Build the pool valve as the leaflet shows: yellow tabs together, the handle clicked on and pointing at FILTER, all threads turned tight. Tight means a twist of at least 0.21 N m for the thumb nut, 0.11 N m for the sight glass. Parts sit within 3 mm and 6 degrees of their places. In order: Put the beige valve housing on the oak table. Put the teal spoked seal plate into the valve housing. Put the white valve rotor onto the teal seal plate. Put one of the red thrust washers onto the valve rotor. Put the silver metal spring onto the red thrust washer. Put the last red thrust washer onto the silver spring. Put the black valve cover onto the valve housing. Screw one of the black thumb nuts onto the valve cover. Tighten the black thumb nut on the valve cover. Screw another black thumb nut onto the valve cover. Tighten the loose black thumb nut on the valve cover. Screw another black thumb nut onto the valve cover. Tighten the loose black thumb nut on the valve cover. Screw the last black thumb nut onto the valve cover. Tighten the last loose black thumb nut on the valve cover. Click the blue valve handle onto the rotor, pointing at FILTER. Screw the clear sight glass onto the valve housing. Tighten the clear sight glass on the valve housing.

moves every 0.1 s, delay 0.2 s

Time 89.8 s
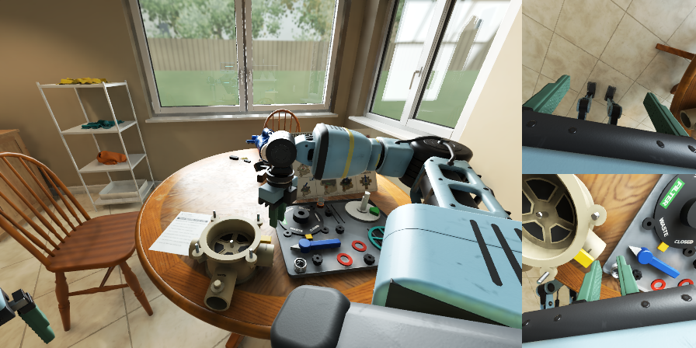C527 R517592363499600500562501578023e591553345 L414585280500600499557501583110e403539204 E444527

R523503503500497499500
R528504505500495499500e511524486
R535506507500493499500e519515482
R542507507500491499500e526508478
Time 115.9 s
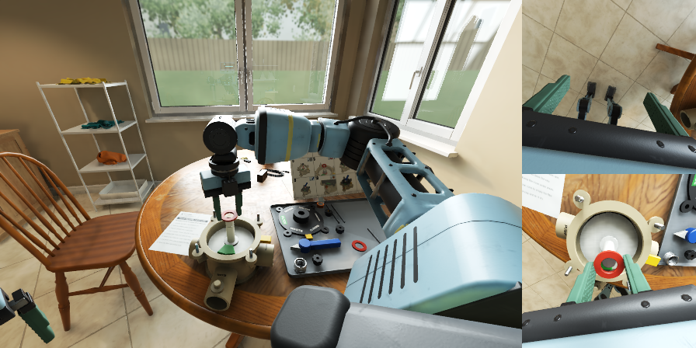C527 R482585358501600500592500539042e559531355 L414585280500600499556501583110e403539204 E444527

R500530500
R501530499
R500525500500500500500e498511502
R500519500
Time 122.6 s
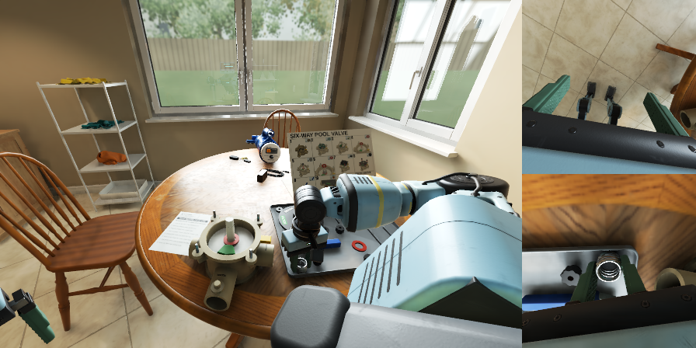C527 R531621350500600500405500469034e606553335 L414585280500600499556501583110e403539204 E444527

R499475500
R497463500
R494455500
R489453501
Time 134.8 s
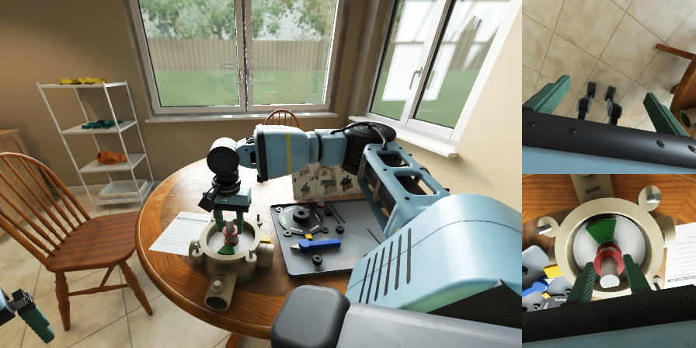C527 R482594358500600500401500515046e559533355 L414585280500600499556501583110e403539204 E444527

hold
hold
hold
R500493500e502501500
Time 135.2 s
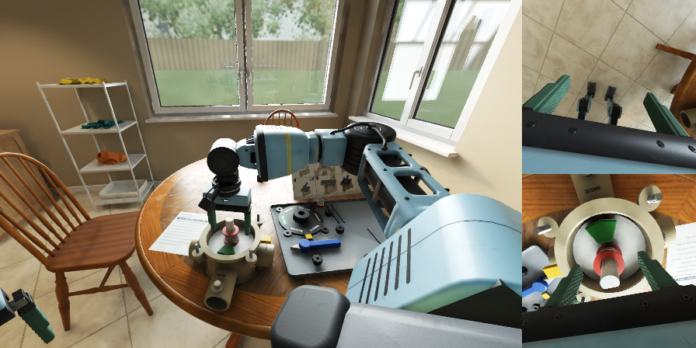C527 R482595358500600500401500515082e559533355 L414585280500600499556501583110e403539204 E444527

R500480500e500499500
R508475506500501500500e507495498
R520479516500502500500e518497497
R532489525500503500500e529506496
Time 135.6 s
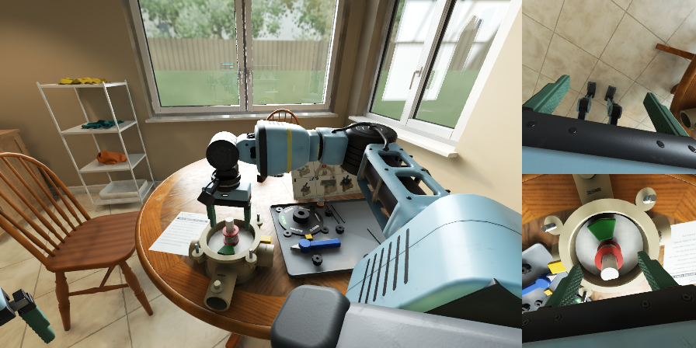C527 R484588359500600500401500515082e561532355 L414585280500600499557500583110e403539204 E444527

R539499532500505500500e533511495
R544510534500508499500e533516494
R544512535500509500500
R544514534500510500500
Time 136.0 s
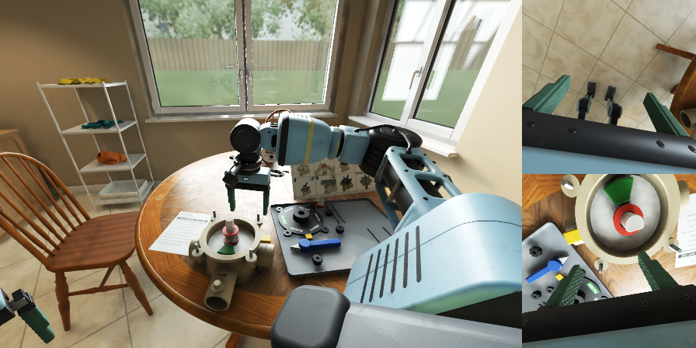C527 R499587371500600500403500523082e574537352 L414585280500600499556500583110e403539204 E444527

R543515534500511500500
R542517534500511499500
R542519534500511499500
R541520533501510500500
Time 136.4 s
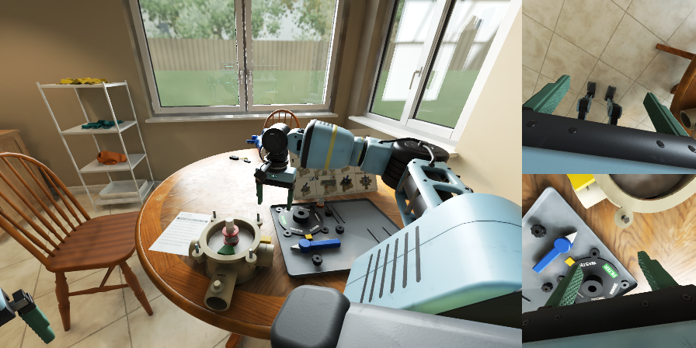C527 R518593386500600499407500538082e585542349 L414585280500600499556501583110e403539204 E444527

R541522533501508500500
R536522529500505500500
R528523522500503499500
R517517514
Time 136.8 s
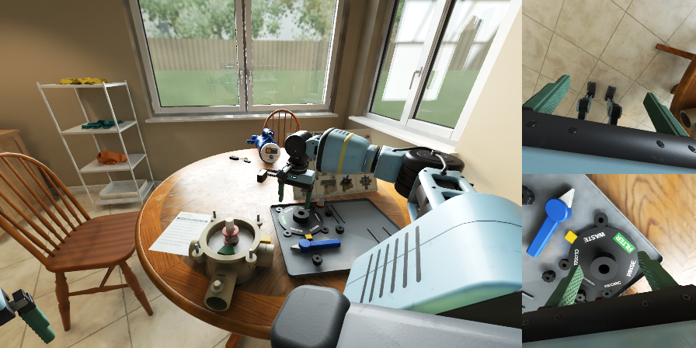C527 R535603399500600499412500548082e591546346 L414585280500600499556501583110e403539204 E444527

R507508506
hold
hold
R500500500
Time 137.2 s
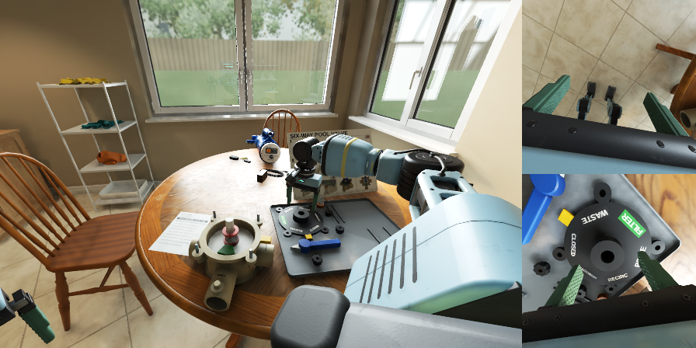C527 R540607403500600499413501549082e591546346 L414585280500600499556501583110e403539204 E444527

R501507500501502501500
R503520501501506501500
R504529501501506500500
R502530501
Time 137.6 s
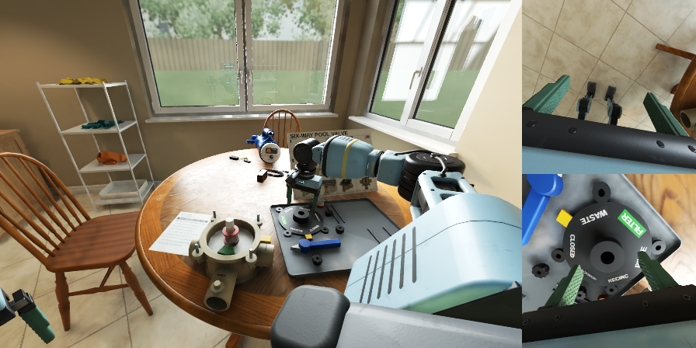C527 R541613403500600500416500554082e592547345 L414585280500600499556501583110e403539205 E444527

R500523500
R500511499
hold
hold
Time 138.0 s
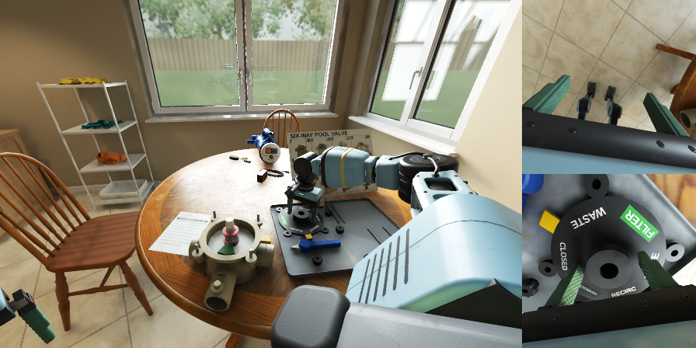C527 R541620403500600501416500555082e591547346 L414585280500600499556501583110e403539204 E444527

hold
R500500500500500500460
R500500500500500500460
R500500500500500500460
R500500500500500500460
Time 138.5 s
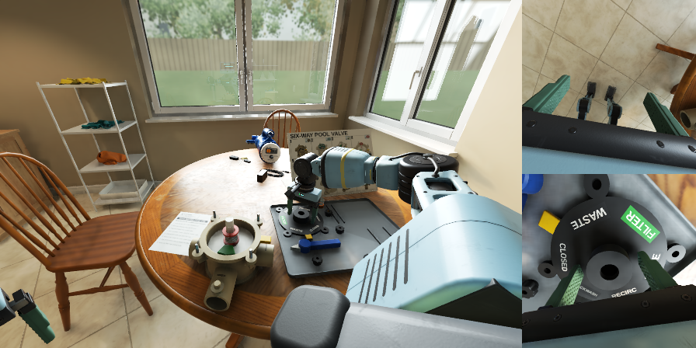C527 R541620403500600501416500555068e591547346 L414585280500600499556501583110e403539204 E444527

R500500500500500500490
R500500500500500500490
R500493500500500500490
R500482500
R499470500
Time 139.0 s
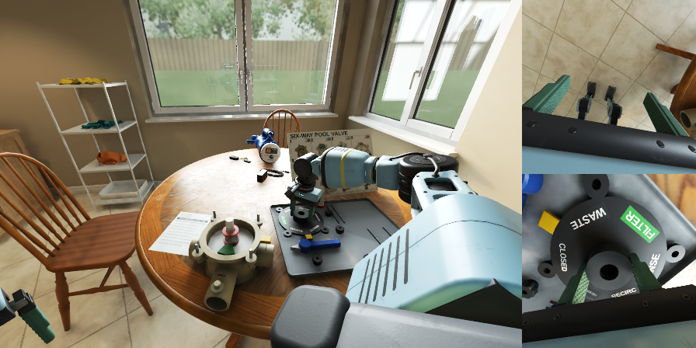C527 R541620403500600501416500555058e591548346 L414585280500600499556501583110e403539204 E444527

R498461499500497500500
R495455497500490500500
R490451493500480500500
R484453489500472500500
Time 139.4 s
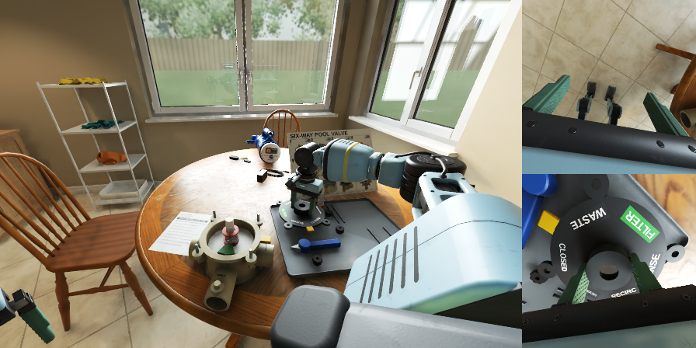C527 R540604402500600501413499549058e592547345 L414585280500600499556501583110e403539204 E444527

R479458486500467500500
R475465483500464500500
R472471481500463500500
R469477479500463500500
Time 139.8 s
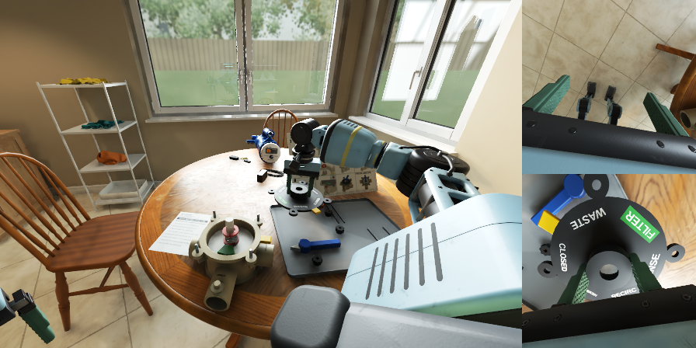C527 R533588398499600501401499511058e590544346 L414585280500600499556501583110e403539204 E444527

R466481477500463500500e484491508
R463484474500466500500e482491508
R459487472500470500500e478488508
R461490474500477500500e477489508
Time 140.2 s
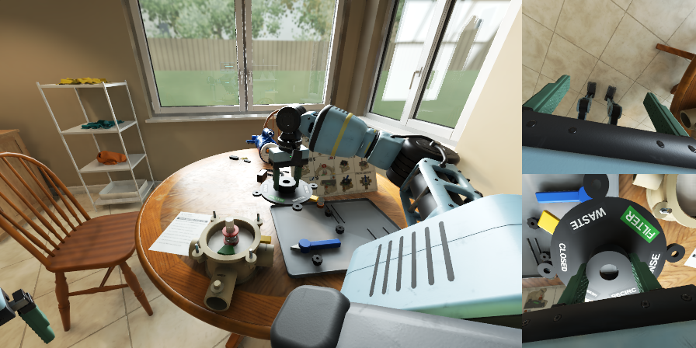C527 R520578389499600500410499457058e583539349 L414585280500600499556501583110e403539204 E444527

R468495478499487500500e480492506
R480498486499494500500e488494503
R492499494
hold
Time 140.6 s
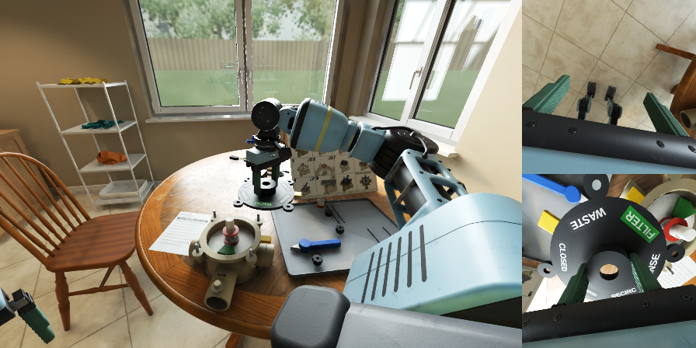C527 R504575378499600499426499433058e575535352 L414585280500600499556501583110e403539204 E444527

R500499500
hold
R496495496
R489488489
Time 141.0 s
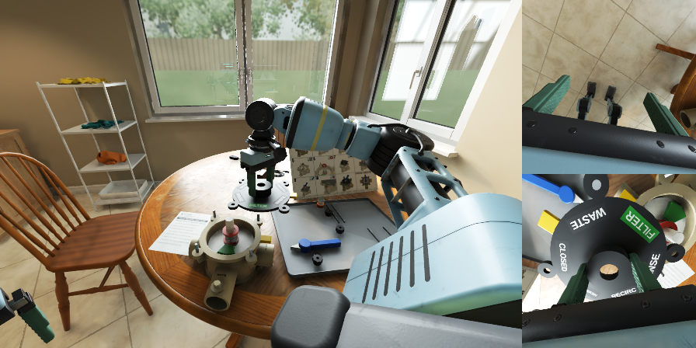C527 R503575378499600499426499432058e575535352 L414585280500600499557501583110e403539204 E444527

R479486481
R471492473501500501500
R467500468
R467506468
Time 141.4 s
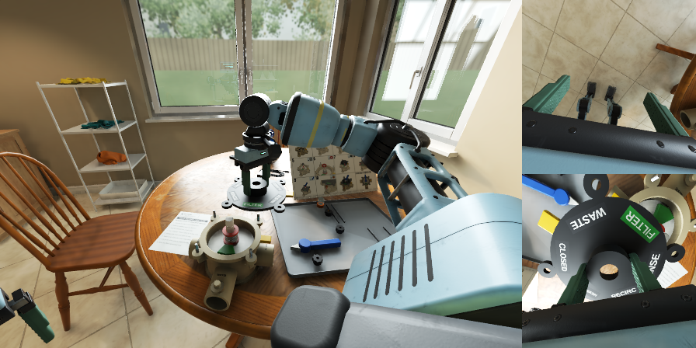C527 R495571370499600500426499432058e569531353 L414585280500600499556501583110e403539204 E444527

R472512474e479497503
R481517482e486504503
R490519491
R496515497
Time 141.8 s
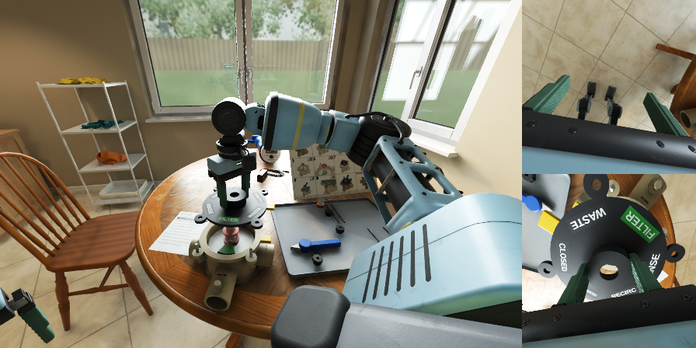C527 R483576359499600500426499432058e561530354 L414585280500600499556501583110e403539204 E444527

R499513500
R500514500
R501515500
R501513500
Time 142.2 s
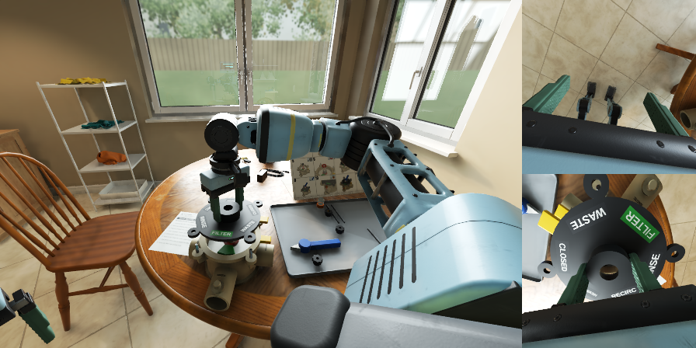C527 R482582358498600500426499432058e560532355 L414585280500600499557501583110e403539204 E444527

R500511500
R500511500
R500513500500501500500
R500514500
